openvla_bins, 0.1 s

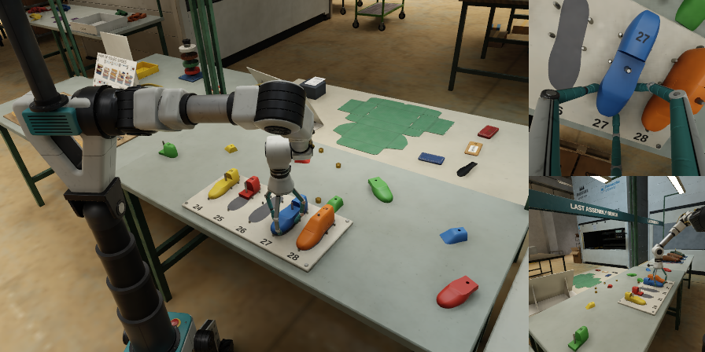R 65 160 1382, 8 82 56, 67 37 -64, 71, tips 0 -44 199, 36 19 199, -36 19 199. Base. Camera 954, -10 -82 -57

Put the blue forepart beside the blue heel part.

128 130 129 128 128 128 81 128 128 128 128 128 128 128 128 128 128 128 128
